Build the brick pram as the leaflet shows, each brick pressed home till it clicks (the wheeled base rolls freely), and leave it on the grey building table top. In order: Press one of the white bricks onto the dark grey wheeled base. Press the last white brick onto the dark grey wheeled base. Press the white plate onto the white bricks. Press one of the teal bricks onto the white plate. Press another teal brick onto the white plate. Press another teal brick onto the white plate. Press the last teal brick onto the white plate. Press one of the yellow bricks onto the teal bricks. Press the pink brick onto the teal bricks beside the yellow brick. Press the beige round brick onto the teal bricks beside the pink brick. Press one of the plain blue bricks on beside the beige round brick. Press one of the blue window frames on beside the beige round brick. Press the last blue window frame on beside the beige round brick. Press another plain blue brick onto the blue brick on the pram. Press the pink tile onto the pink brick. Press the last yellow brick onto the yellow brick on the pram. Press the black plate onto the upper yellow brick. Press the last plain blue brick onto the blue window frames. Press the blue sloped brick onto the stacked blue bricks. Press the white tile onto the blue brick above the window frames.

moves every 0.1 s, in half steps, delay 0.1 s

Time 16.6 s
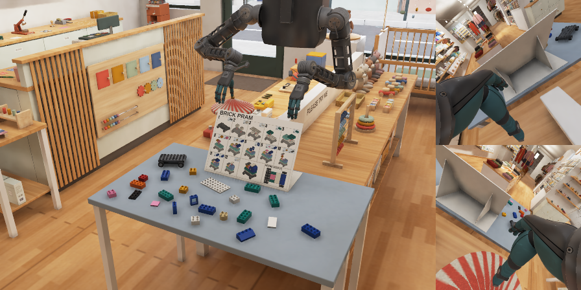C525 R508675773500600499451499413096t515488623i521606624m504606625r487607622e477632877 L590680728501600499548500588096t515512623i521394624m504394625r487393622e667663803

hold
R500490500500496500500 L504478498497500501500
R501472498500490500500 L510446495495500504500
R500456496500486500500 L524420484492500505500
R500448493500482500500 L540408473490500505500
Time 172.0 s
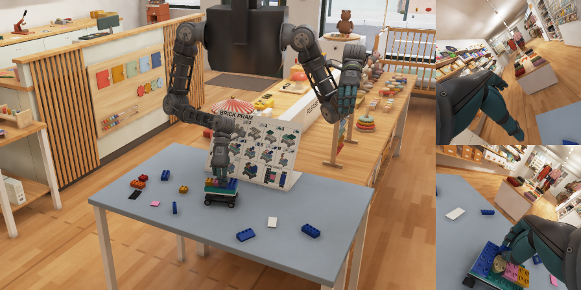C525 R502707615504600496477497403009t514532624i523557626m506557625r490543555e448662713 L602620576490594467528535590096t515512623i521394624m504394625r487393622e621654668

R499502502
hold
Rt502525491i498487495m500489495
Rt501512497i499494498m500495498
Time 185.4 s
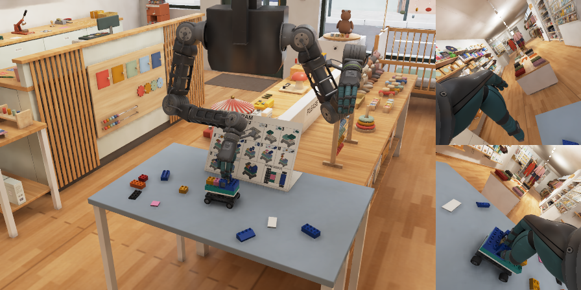C525 R506708626492600495463492407009t517533624i521557626m507557625r489543556e449662712 L602620576490594467528535590096t515512623i521394624m504394625r487393622e621654668

Rt500529488
hold
R499506502
R498502499
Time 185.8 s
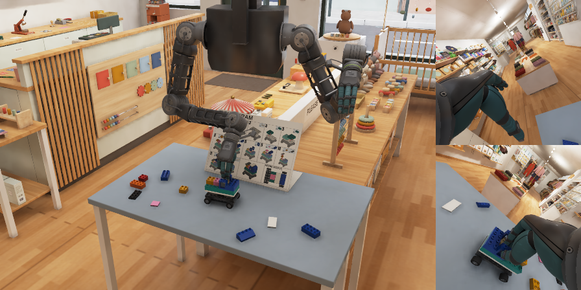C525 R506708626492600495463492407009t516533624i521557626m507557625r489543556e448661712 L602621576490594467528535590096t515512623i521394624m504394625r487393622e621654668

hold
hold
Rt499529488
hold
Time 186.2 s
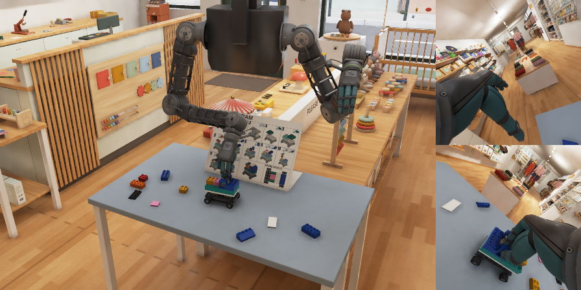C525 R506708626492600495463493407009t516533624i521557626m507557625r489543556e448661711 L602621576490594467528535590096t515512623i521394624m504394625r487393622e621654668

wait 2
Rt499515496i500490497m499495498
Rt501500500i500499500m500499500
Rt500498500i499502500m500502500
R500502500t500497500i499504500m500504500
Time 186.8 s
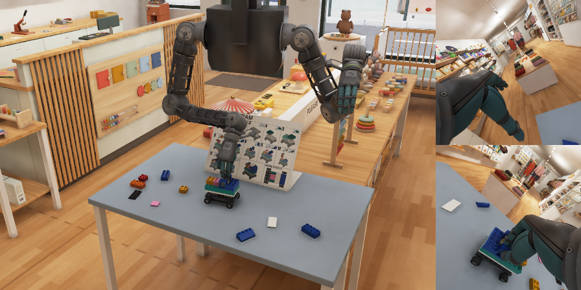C525 R506708626492600495463492408012t516531625i521557626m507558626r489543556e448661711 L602620576490594467528535590096t515512623i521394624m504394625r487393622e621654668

R500498500t499493499i500512500m500509499r500499502
R500492500i502512499m500508500r500498506
R500486500t499498500i502506499m500505500r501497507
R500480500t499502500i502500499r501498506
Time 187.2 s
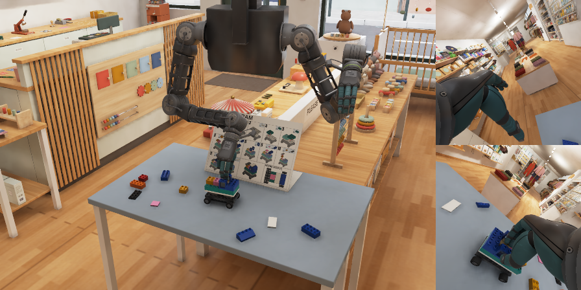C525 R506707626492600495463492407028t515524624i522569626m507566625r489541560e448661711 L602621576490594467528535590096t515512623i521394624m504394625r487393622e621654668

R500476500r500499504
R500476500r500500503
R500486500i501499500
R500494500
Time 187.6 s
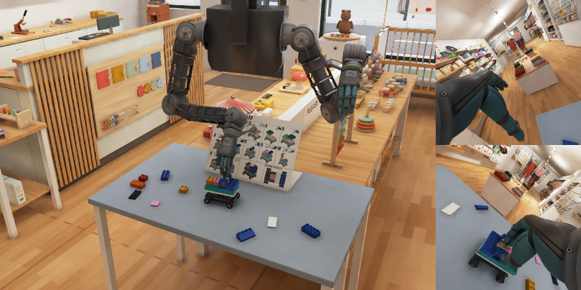C525 R506702626492600495463492407025t515527624i523567625m507567625r490540565e448661711 L602620576490594467528535590096t515512623i521394624m504394625r487393622e621654668

hold
hold
R488490509500498500500t500493500i500507500m500507500
R468480520500496500500t500481500i500519500m500519500
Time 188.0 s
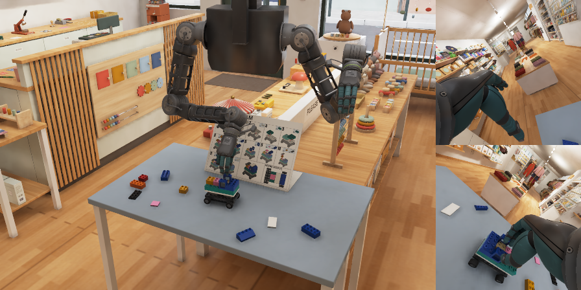C525 R506702626492600495463492407025t515527624i524567625m507567625r490540566e448661711 L602620576490594467528535590096t515512623i521394624m504394625r487393622e621654668

R441484539501494498500t500475500i500525500m500523500
R423494551502492497500m500519500e411474553
R411500560502490497500e395460562
R407502562502488497500e394446568
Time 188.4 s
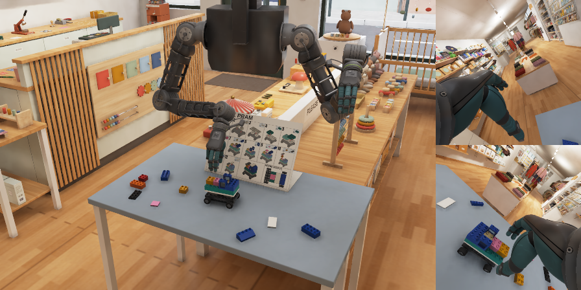C525 R493699635494600495468493406074t515502624i524592625m507591625r490540566e436658718 L602621576490594467528534590096t515512623i521394624m504394625r487393622e621654668

R404504563502488497500e397434571
R404506563502490497500e401420568
R404510563502490497500e406408564
R406512564502490497500e413396557
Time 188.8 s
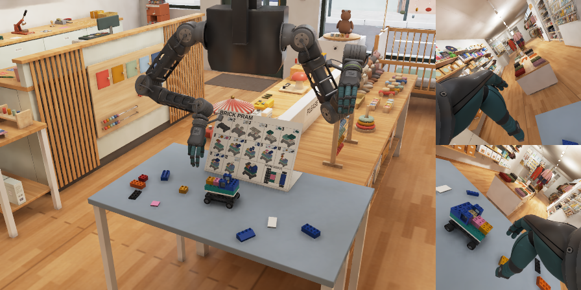C525 R474700648496600496475495403077t515500624i524593625m507593625r490540566e415645733 L602620576489594467528535590096t515512623i521394624m504394625r487393622e621654668

R406518564504490498500
R407522562504490498500
R408530561502490497500
R411538560502490497500
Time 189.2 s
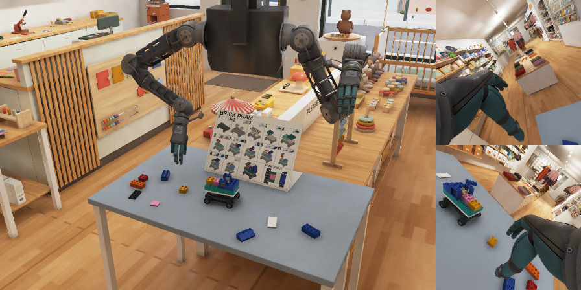C525 R454704661498600498483497402077t515500624i524593625m507593625r490540566e399623744 L602621576489594467528535590096t515512623i521394624m504394625r487393622e621654668

R420550554502490497500
R429558546501490498500
R448562534501492498500
R466560524501494498500
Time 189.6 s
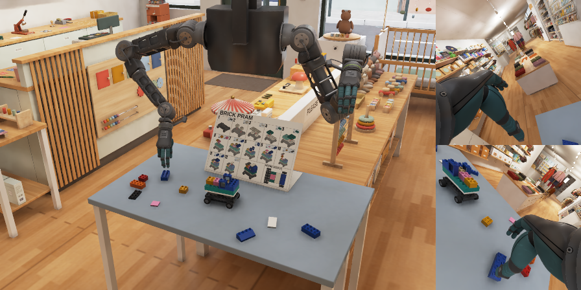C525 R438715672500600499490499401077t515500624i524593625m507593625r490540566e393607747 L602621576490594467528535590096t515512623i521394624m504394625r487393622e621654668

R483554513501496498500
R492542505503496499500
R497524501
hold
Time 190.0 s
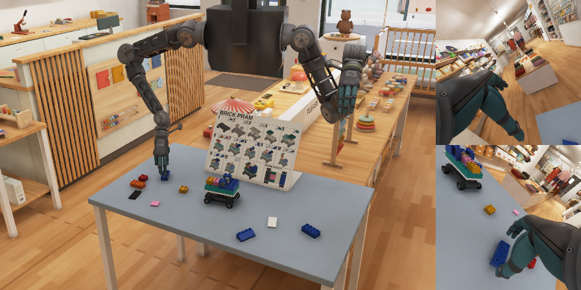C525 R435725674501600500493500400077t515500624i524593625m507593625r490540566e395611748 L602621576490594467528535590096t515512623i521394624m504394625r487393622e621654668

hold
hold
R498514499
R498528496
R499532497
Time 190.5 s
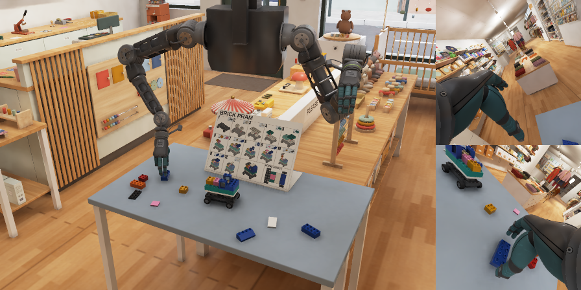C525 R435726674501600500493500400077t515500624i524593625m507593625r490540566e395613748 L602621576490594467528535590096t515512623i521394624m504394625r487393622e621654668

R501526498
R500514500
hold
R500500500
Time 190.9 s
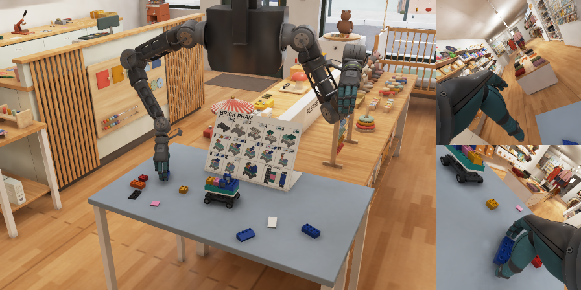C525 R435732674501600500493500400077t515500624i524593625m507593625r490540566e397617748 L602621576490594467528535590096t515512623i521394624m504394625r487393622e621654668

hold
Rt500506500i500494500m500495500
hold
Rt500506500i500494500m500495500
Rt500506500i500495500m500495500
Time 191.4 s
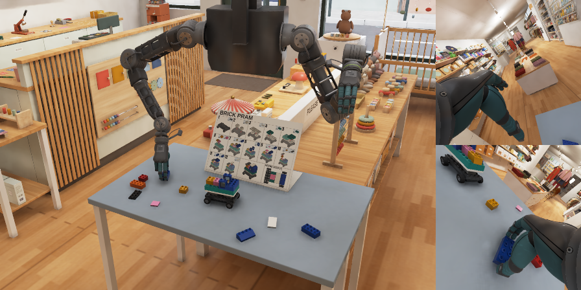C525 R435732674501600500493500400068t515505624i524588625m507589625r490540566e397617748 L602621576490594467528535590096t515512623i521394624m504394625r487393622e621654668

Rt500505500i500494500m500495500
Rt500505500i500495500m500495500
Rt501500500i499500500m500495500
Rt501507500i499497500m500497499
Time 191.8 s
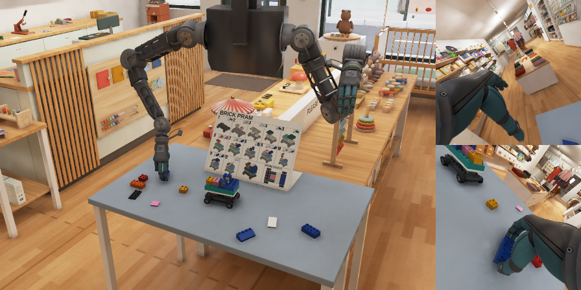C525 R435732674501600500493500400061t515508624i524584625m507584625r490540566e397617748 L602621576490594467528535590096t515512623i521394624m504394625r487393622e621654668

Rt501522498i499490499m500492498r500500498
Rt502535494i499484498m499487497r500500497
R500496500t502536493i499482498m499484497
R500482500t502536492i499481498m499482496r500500497
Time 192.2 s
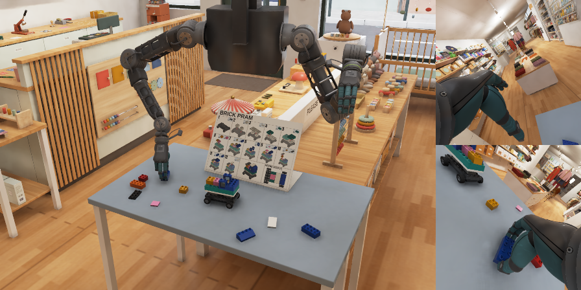C525 R435732674501600500493500400058t515511624i523583625m506584625r490540563e397617748 L602621576490594467528535590096t515512623i521394624m504394625r487393622e621654668

R503462499497502501500r500500497
R509440494497504501500
R521426485498506503500r500500497
R540420470498508503500
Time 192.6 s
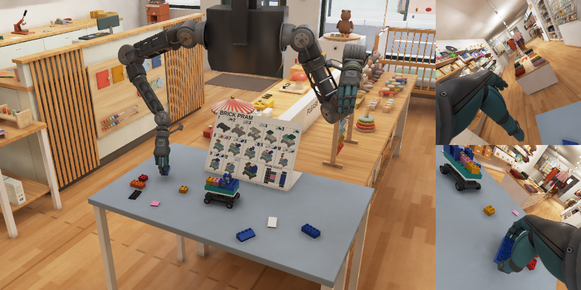C525 R436722673501600499491499400057t515511624i524583625m506583625r490540560e395612749 L602621576490594467528535590096t515512623i521394624m504394625r487393622e621654668

R556424459498508503500r500501497e498504485
R570434452497508505500
R578446447497510505500
R584458444497510505500r500501499
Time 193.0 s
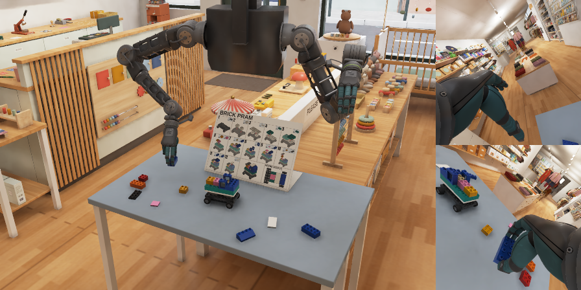C525 R448707664497600497485496401057t515511624i524583625m506583625r490541557e395613746 L602621576490594467528535590096t515512623i521394624m504394625r487393622e621654668

R585466439497508505500
R586472438495508504500
R587478439495508504500r500501499e571602450
R590484438497510505500e580598439
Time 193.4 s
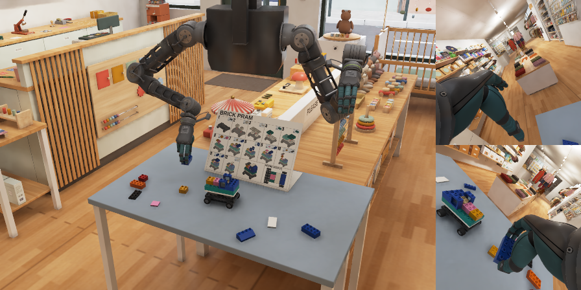C525 R465700652494600494479493403057t515511624i524583625m506583625r490542556e405633741 L602621576490594467528535590096t515512623i521394624m504394625r487393622e621654668

R589486435497510505500
R591490437497508505500
R590494438497508505500
R588496437497510505500e599552427
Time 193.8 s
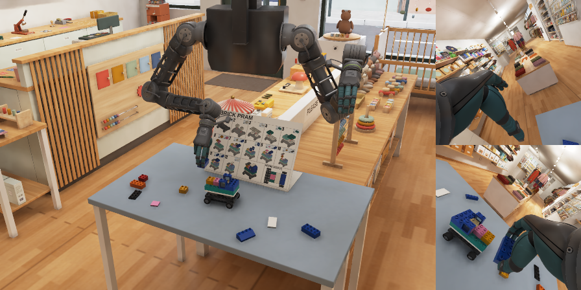C525 R484698639490599493473491404057t515511624i524583625m506583625r490543555e423651728 L602621576490594467528535590096t515512623i521394624m504394625r487393622e621654668

R588496437497510505500e597538426
R585498439497508505500e594528431
R579500445497508505500e588518437
R567500452498506503500
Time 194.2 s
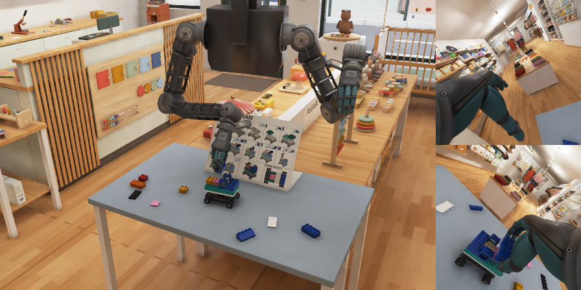C525 R502697626486599492467488406057t515511624i524583625m506583625r490543555e443660713 L602621576490594467528535590096t515512623i521394624m504394625r487393622e621654668

R558502460498506503500
R537512474
R524520484
R509516494
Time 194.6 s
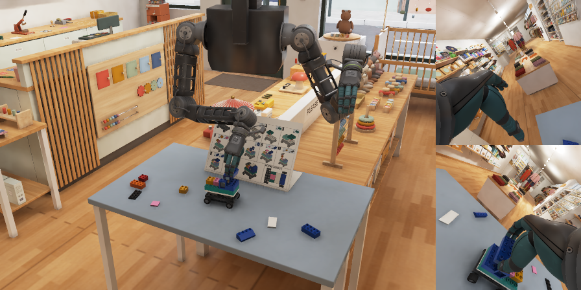C525 R512699619483598492464486408057t515511624i524583625m506583625r490543555e457662704 L602620576490594467528535590096t515512623i521394624m504394625r487393622e621654668

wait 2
R500500500
hold
R500504500498502499500
R501508503499502497500
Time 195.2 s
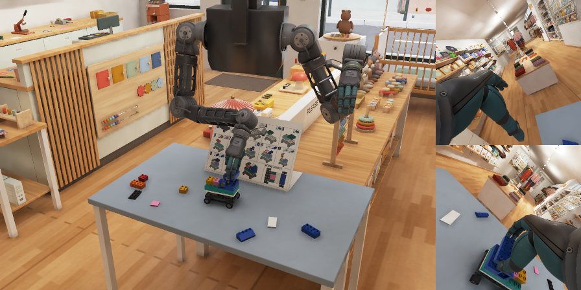C525 R513700618483598492464486408057t515511624i524583625m506583625r490543555e458662703 L602621576490594467528535590096t515512623i521394624m504394625r487393622e621654668

R501512506
R500512504500502496500
R501512503
R499512502
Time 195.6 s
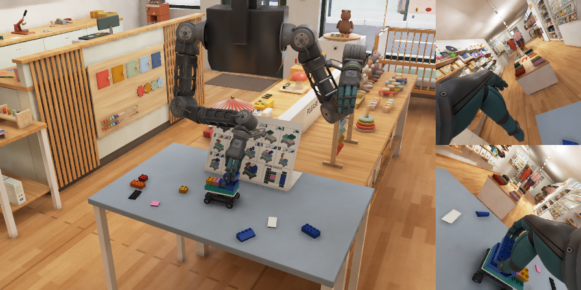C525 R513702619485599492462487408057t515511624i524583625m506583625r490543555e458662705 L602621576490594467528535590096t515512623i521394624m504394625r487393622e621654668

R500512500
R500512500
R500508500
R500506500
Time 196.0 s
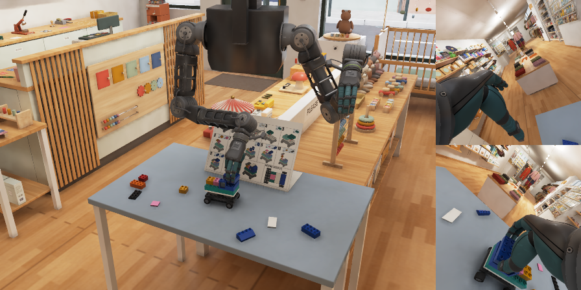C525 R513705619486599492462487408057t515511624i524583625m506583625r490543555e458662705 L602621576490594467528535590096t515512623i521394624m504394625r487393622e621654668

R497502501
hold
R494500501
R496502500
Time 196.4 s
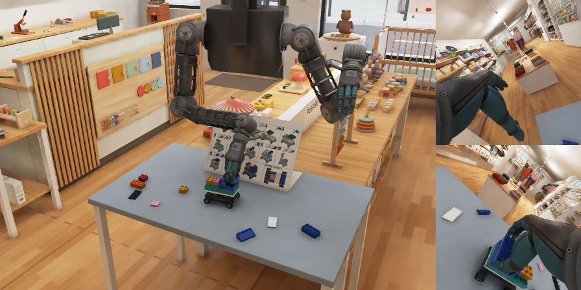C525 R513705619486599492462487408057t514511624i524583625m506583625r490543555e458662706 L602621576490594467528535590096t515512623i521394624m504394625r487393622e621654668

R495502497
R495502497502500497500
R493504496505500489500
R490506496507500481500t502536492m500483497
